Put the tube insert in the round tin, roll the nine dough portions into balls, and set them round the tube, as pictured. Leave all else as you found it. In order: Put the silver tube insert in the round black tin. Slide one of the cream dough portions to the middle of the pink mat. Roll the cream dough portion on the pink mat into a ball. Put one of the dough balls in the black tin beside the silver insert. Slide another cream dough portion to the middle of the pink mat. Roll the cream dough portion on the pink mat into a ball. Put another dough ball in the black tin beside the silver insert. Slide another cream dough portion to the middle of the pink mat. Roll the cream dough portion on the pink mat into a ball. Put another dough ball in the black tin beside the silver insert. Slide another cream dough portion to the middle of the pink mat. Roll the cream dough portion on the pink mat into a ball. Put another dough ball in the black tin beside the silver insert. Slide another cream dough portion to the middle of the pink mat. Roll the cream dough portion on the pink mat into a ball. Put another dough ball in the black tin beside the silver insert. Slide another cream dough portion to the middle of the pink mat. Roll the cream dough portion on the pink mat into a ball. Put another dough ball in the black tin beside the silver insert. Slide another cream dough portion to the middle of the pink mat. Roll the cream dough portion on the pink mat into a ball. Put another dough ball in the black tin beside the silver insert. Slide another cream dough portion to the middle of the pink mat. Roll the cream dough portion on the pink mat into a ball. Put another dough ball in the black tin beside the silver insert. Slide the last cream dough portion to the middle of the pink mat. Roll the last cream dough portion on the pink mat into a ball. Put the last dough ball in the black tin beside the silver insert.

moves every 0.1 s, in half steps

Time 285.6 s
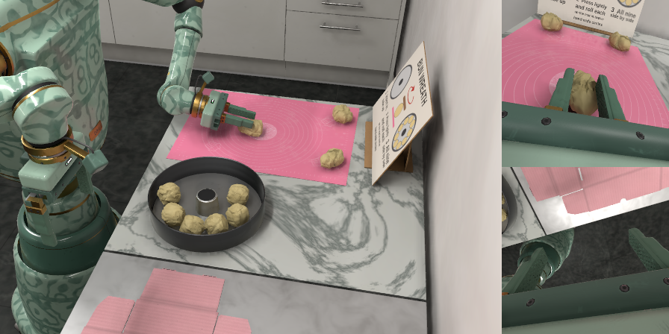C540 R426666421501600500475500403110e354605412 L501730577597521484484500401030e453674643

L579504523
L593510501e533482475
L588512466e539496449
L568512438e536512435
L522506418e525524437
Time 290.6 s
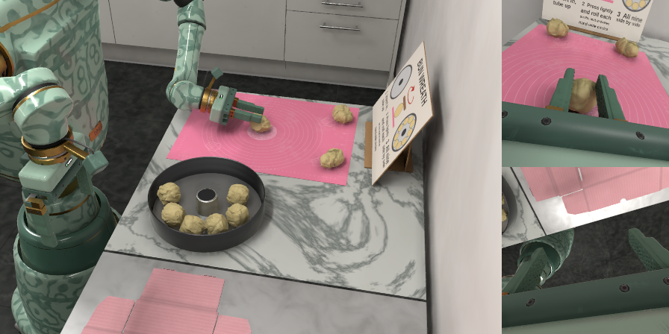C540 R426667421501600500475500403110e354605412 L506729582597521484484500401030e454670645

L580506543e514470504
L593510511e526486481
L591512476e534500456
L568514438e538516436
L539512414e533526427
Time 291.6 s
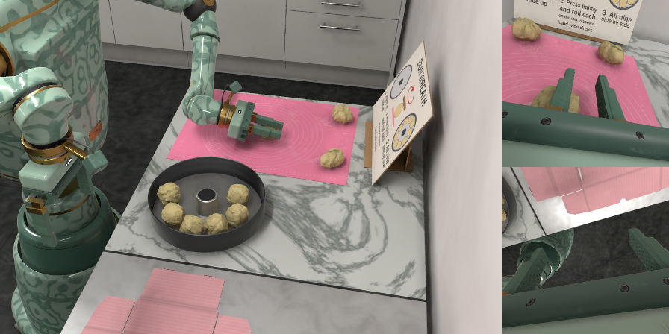C540 R426667421501600500475500403110e354605412 L515729564597521485484501401030e461675631

L418494554e465502557
L453496580e467480566
L493498593e472464564
L539502582e487458545
L573506557e506466518
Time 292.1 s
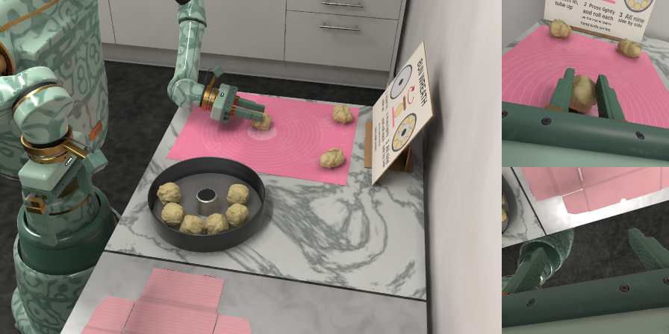C540 R426666421501600500475500403110e354605412 L508729584597521484484500401030e454669646

L594510520e521482487
L595512486e532496461
L577512448e539510440
L549510421e536522431
L506502409e524526439
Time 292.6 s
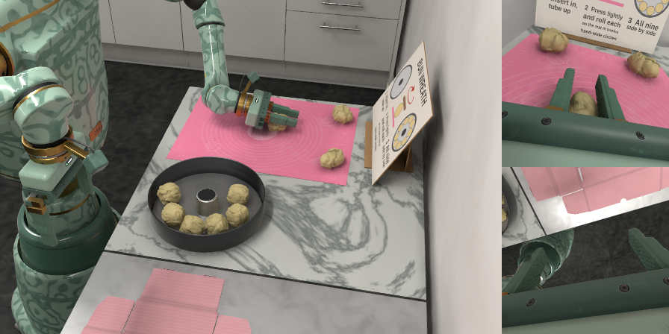C540 R426667421501600500475500403110e354605412 L529731577597520484484500401030e462669635

L463494413e509528454
L423492437e493530480
L402490469e482528506
L400490510e471520533
L411492545e465506552
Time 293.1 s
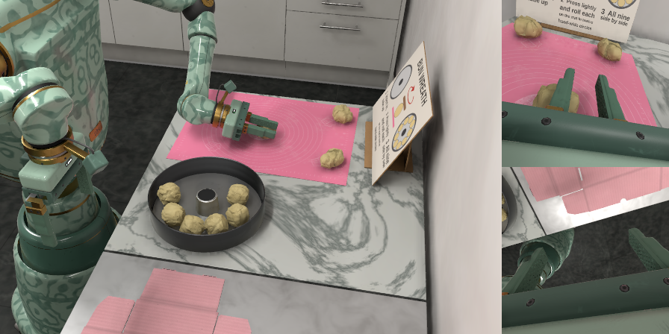C540 R426667421501600500475500403110e354605412 L514729564597521484484500401030e460675632

L440496574e465486566
L476500592e469470567
L524504586e482460551
L563504566e499462528
L588506533e516474498
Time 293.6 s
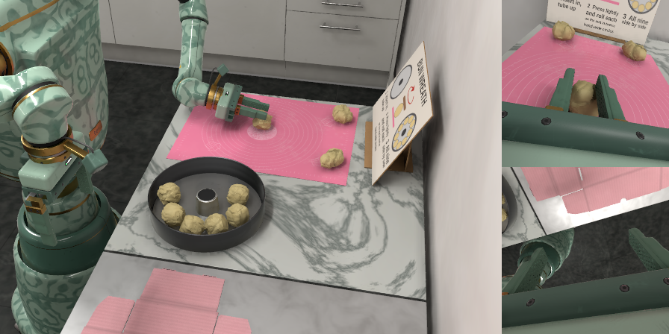C540 R426666421501600500475500403110e354605412 L511729586597520484484500401030e455667646

L594510499e530490470
L585510460
L563510429
L518504412
L473498410
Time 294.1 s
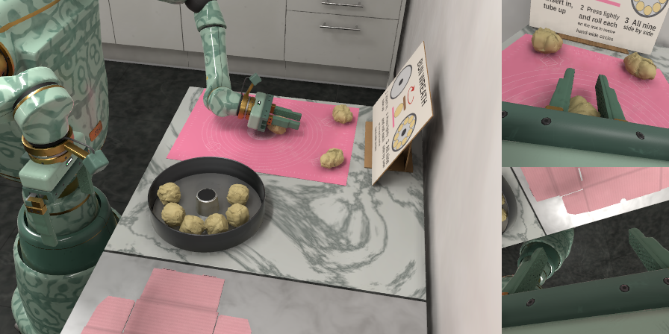C540 R426667421501600500475500403110e354605412 L529731574597520484484500401030e463670633

L438494432e501526472
L421494462e492522494
L432494486
L452492501
L474478504
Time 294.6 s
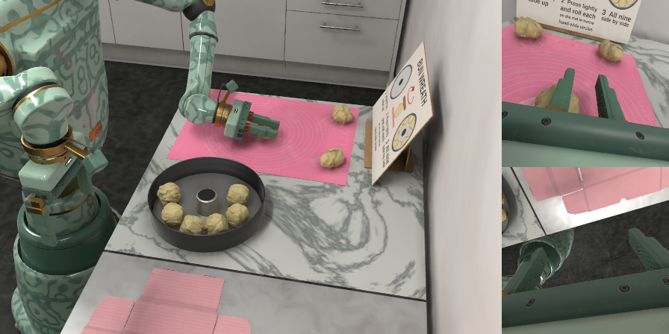C540 R426666421501600500475500403110e354605412 L515729565597521485484500401030e461674631

L482464501
L454470496
L423486493
L441496496e486518503
L477498497
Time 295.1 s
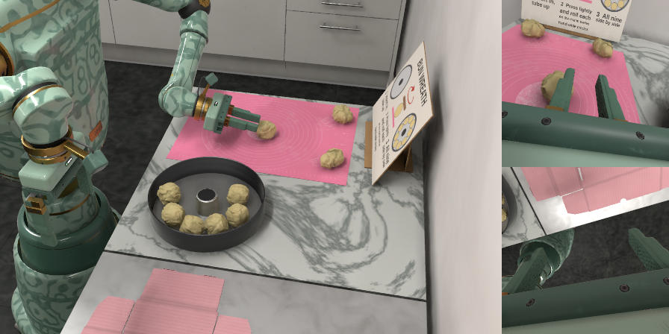C540 R426666421501600500475500403110e354605412 L502724564596522484484500401030e458676635

hold
hold
L537506511
L574514521
L590516523
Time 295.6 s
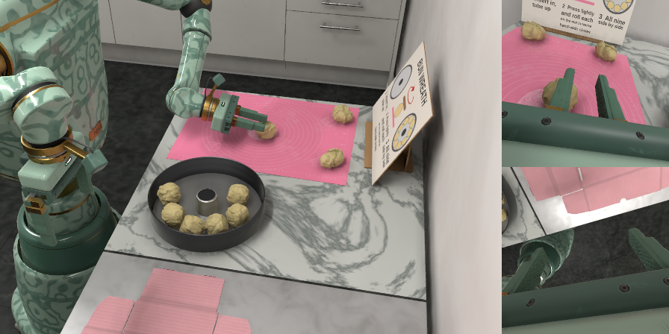C540 R426666421501600500475500403110e354605412 L509725566597520485484500401030e459674634

L583518520
L549526512e513492486
L513532501
L492518479
L477500462
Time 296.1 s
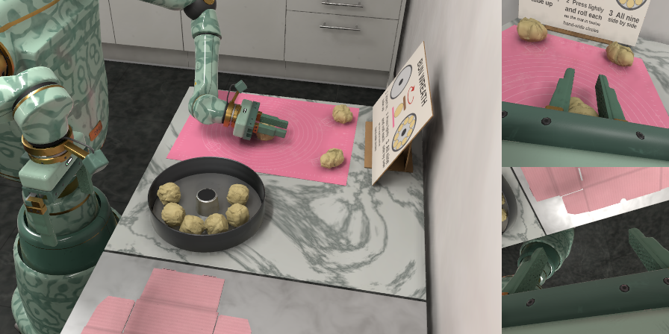C540 R426666421501600500475500403110e354605412 L520731567597520484484500401030e462674630

L448492454
L420490457
L405490488e477528508
L405492525e471518533
L428498563e466500555
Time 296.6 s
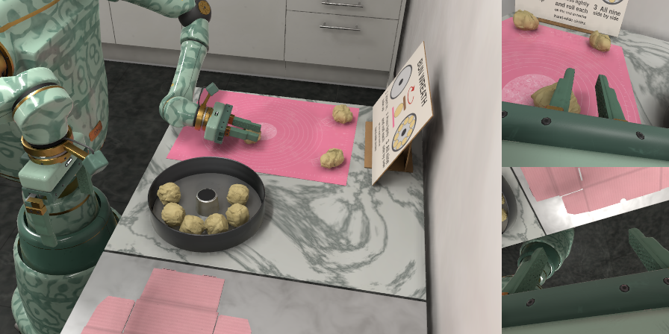C540 R426667421501600500475500403110e354605412 L500729562596521484484500401030e457680631

L458504589e468480569
L505502591e481460564
L546500581e496448550
L580502552e511456520
L594508519e524474491
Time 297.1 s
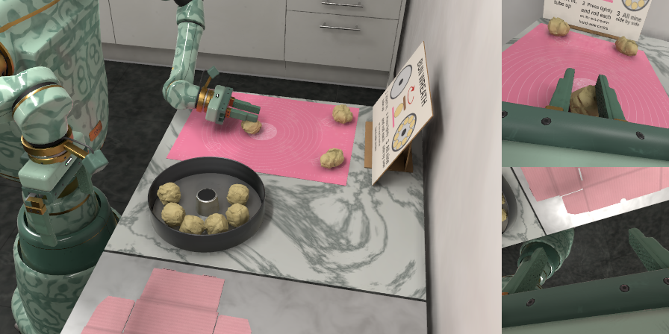C540 R426666421501600500475500403110e354605412 L505729582597520484484500401030e454670645

L593510477e534494460
L576510443e539508440
L542506418
L501502407
L454496419
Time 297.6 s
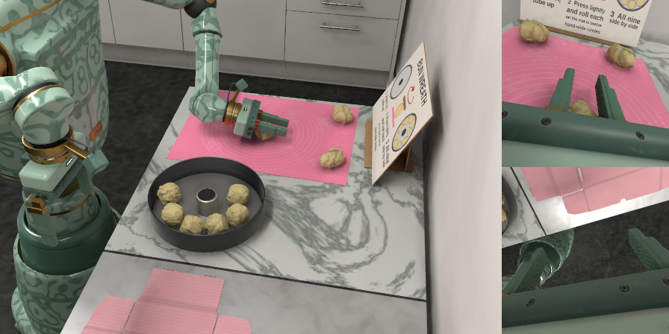C540 R426667421501600500475500403110e354605412 L521731569597521484484500401030e462673630

L420492444
L404490481e479530504
L402490517e471520527
L418494554e465506552
L446498581e467486566
